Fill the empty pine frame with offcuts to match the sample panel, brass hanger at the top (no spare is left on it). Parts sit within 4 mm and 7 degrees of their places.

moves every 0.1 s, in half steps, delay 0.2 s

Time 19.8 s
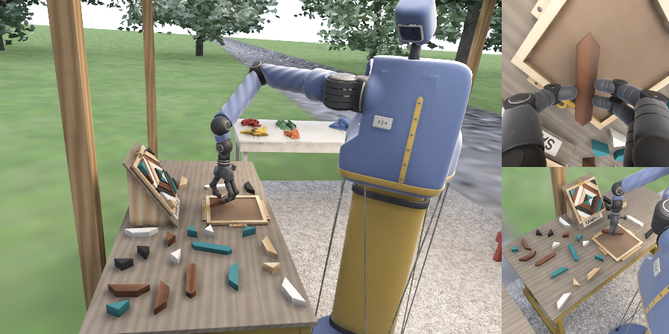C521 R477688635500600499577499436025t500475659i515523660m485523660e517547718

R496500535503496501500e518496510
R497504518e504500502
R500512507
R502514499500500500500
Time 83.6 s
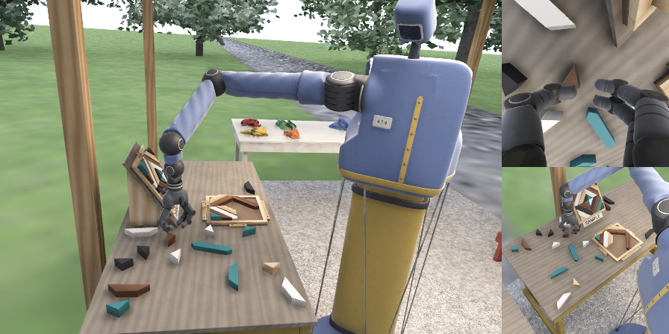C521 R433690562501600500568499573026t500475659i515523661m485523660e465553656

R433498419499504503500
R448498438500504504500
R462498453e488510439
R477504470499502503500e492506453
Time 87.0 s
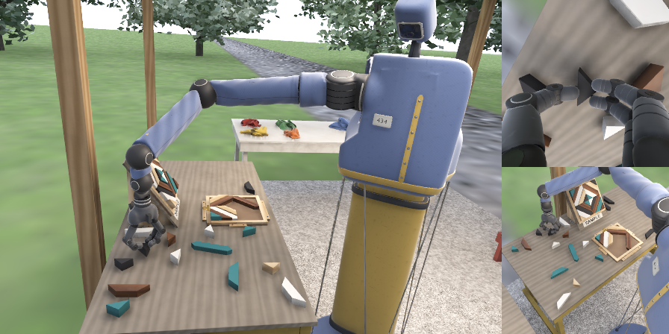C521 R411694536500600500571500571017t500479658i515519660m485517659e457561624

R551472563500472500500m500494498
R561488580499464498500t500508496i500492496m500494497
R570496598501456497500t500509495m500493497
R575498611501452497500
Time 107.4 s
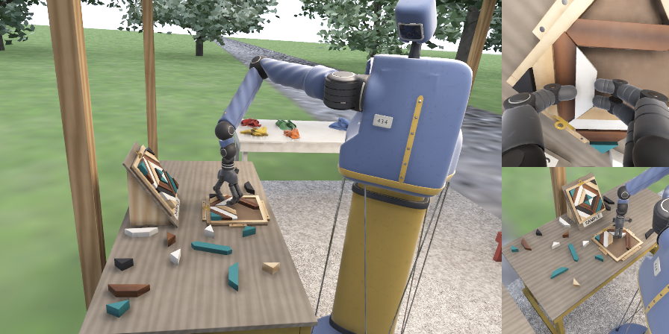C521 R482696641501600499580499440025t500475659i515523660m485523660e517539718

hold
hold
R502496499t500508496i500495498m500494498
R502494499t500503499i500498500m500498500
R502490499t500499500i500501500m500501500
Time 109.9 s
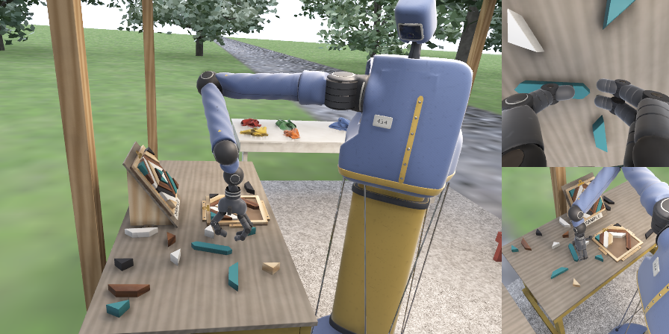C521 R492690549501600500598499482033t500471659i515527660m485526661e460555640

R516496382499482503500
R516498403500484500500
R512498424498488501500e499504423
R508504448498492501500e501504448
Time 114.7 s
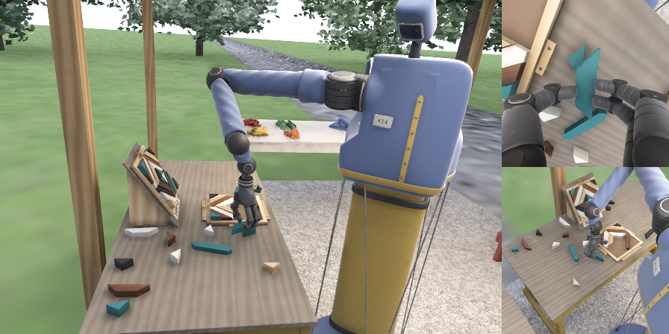C521 R504687577499600499555500417025t500475659i515523660m485523661e471551667

R512498619500550500500e604466626
R511498618500552500500e614466620
R514496618500552500500e621468613
R514496621502550499500e628460604
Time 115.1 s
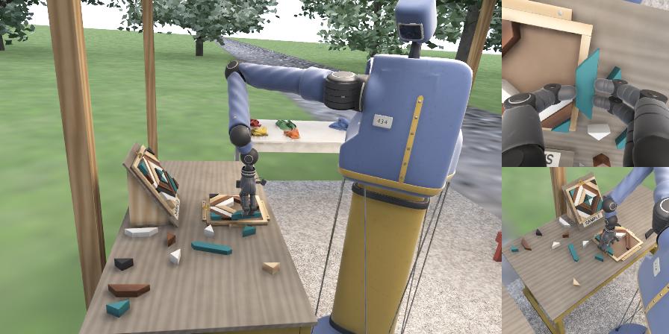C521 R506687603500600499519500402025t500475659i515523660m485523661e491545695

R512498619500550500500e629462592
R514498621501552502500e633462582
R512498615501550502500e627466569
R510498604500546500500e612472553
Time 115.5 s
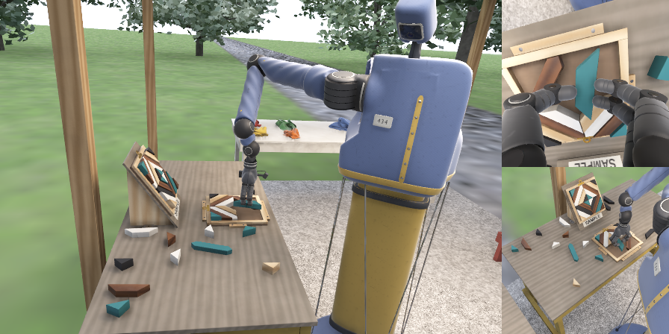C521 R508687629500600500481500402025t500475659i515523660m485523661e518537718

R509498586500538500500e591478538
R506498562500528500500e564486524
R504498540502518499500e540494515
R501502521503510501500e516500507
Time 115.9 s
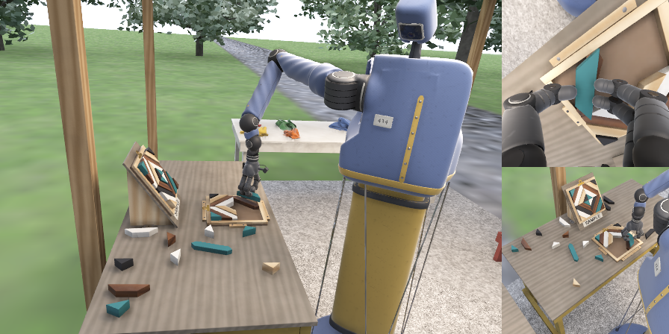C521 R510687652499600499449499414025t500475659i515523660m485523661e542530730

R501510506
R501512502500502500500
R502510499
R501506497
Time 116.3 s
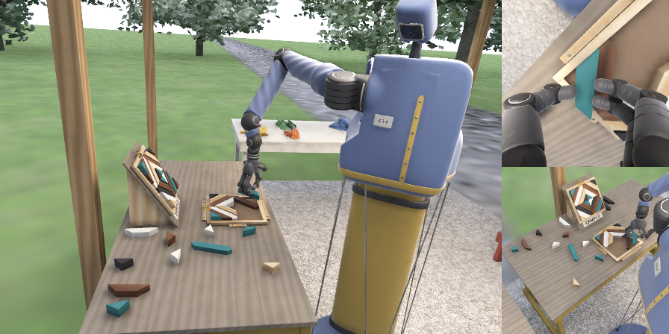C521 R511688658499600500441500419025t500475659i515523660m485523661e548529732

hold
R501498497
hold
hold
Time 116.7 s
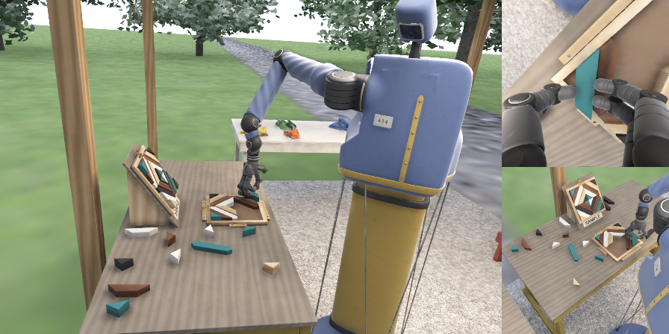C521 R511690659499600500441499419025t500475659i515523660m485523661e547530732

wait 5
R499498494
hold
hold
hold
R501500497
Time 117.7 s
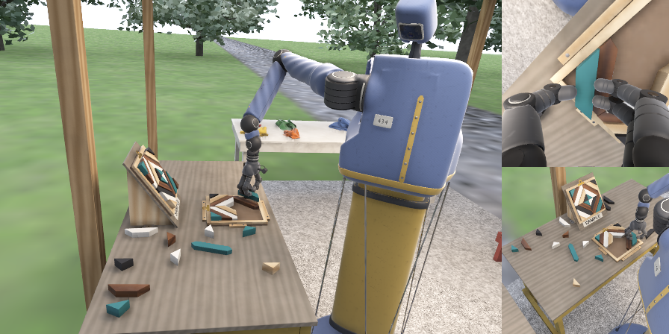C521 R510690658499600500441499419025t500475659i515523660m485523661e547531732

R500502496498500501500
R497504495
R500504496
R500506496
R500508496
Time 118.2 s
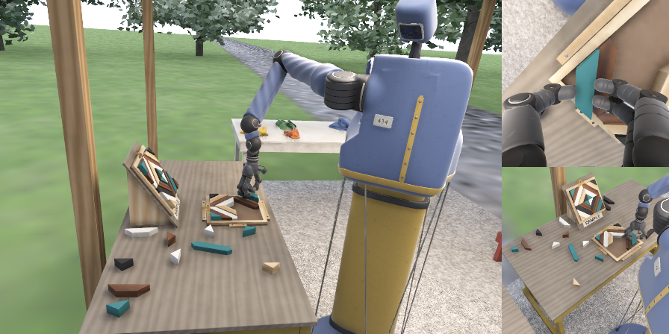C521 R510691658499600499441499419025t500475659i515523660m485523661e547531732

R500508496
R499508494
R500508496
R501508497
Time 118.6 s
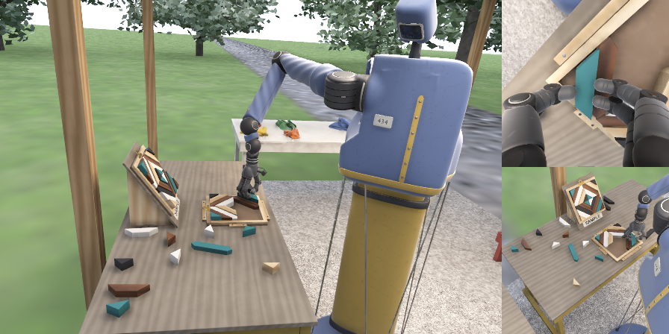C521 R510693657499600499441498419025t500475659i515523660m485523661e546533731

R502508499e498512501
R502510499e501518502
R502508499500502500500e501512502
hold
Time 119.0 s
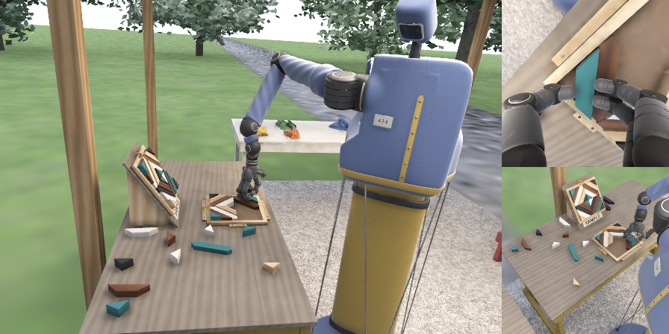C521 R510695657499600499441499419025t500475659i515523660m485523661e545535731

hold
R501500497
hold
hold
R501498497t500505498i500496499m500496499
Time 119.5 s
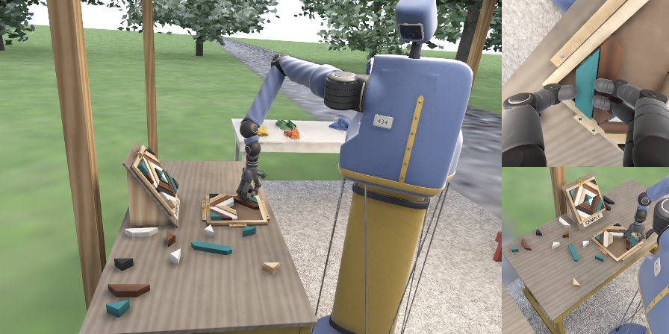C521 R510696658499600499440498420025t500475659i515523660m485523660e545536731

R501496497t500500499i500499500m500499500
R501492497t500498500i500502500m500502500
R502488499t500497500i500503500m500503500
R501484506500504500500t500496500i500504500m500504500
R500482519500510500500t500498500
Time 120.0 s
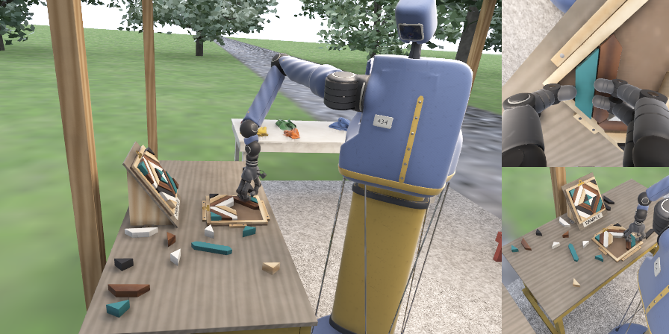C521 R510696658499600499440498420027t500474659i515523660m485523661e545535731

R499486540500518500500e508460498
R500492561502528499500e487430487
R498496581502538499500e492424486
R496498596500544500500m500500499e502432487
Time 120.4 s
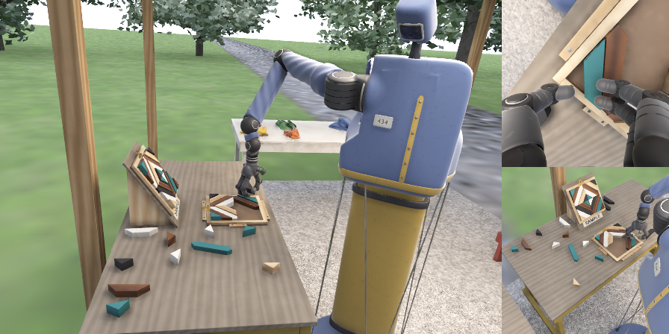C521 R510693664499600499432499426033t500471659i515527661m485527661e548530732

R499498604500546500500e501436486
R499496604501546502500t500501500e502450487
R499496590501540502500e515474498
R499498574500534500500e509484499
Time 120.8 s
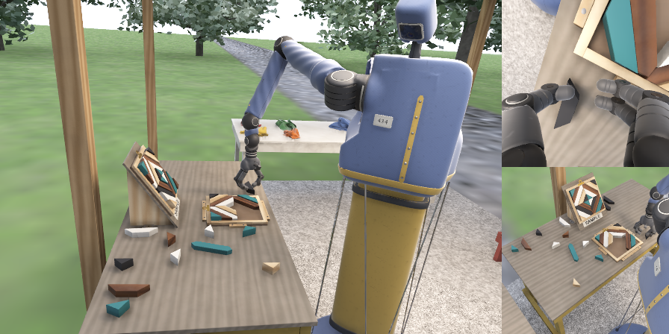C521 R509693685500600499412500452033t500471659i515527661m485526660e547514729

R499502548500522500500e489490493
R500504526502512499500e475494490
R500504512503506501500e479502492
R501504502
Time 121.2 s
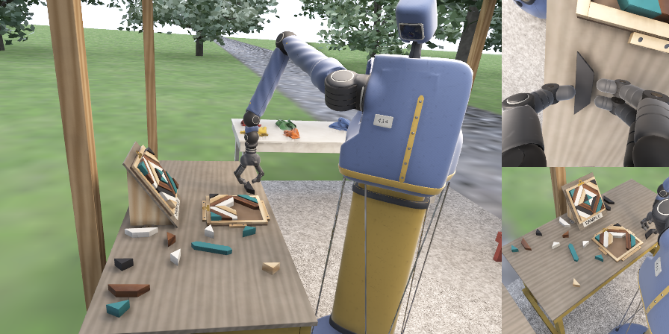C521 R509693699500600499404500471032t500472659i515527661m485526660e549508728

hold
R501498497
hold
hold
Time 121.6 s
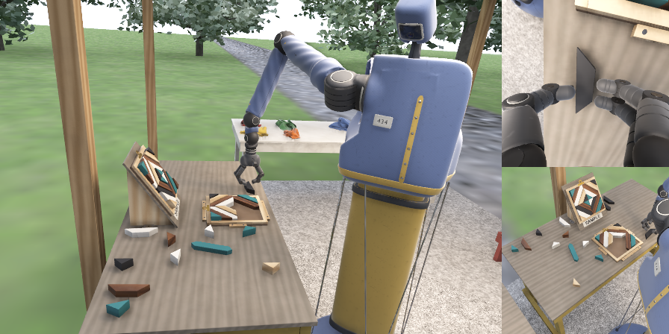C521 R509695701500600500403500474032t500472659i515527661m485526660e547508727

hold
R501510497
R502522499
R502520499
R502510499t500504499i500495499m500496500
